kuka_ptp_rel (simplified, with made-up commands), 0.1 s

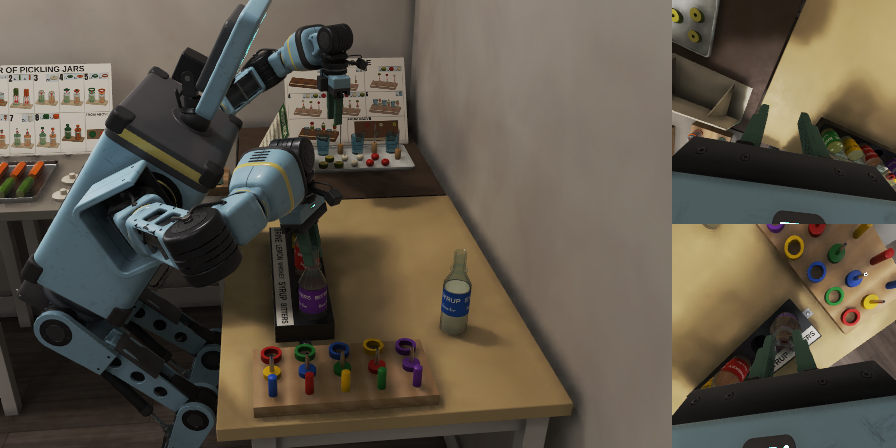R joints 151 59 -95 131 -79 96 -86, 414 -255 173, 19 -8 -98, -38 -92 0, 25. L joints 149 62 -83 105 111 -114 69, 450 339 260, 0 -1 -100, 34 -94 1, 42. Torso joints 296. Base. Camera 466 -1449 861, -1 89 -46, 100 1 1

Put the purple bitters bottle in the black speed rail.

R: PTP_REL {A1 -0.07, A2 0.02, A3 -0.03, A4 0.01, A5 -0.08, A6 -0.04, A7 -0.02}
R: GRIP(41.7)
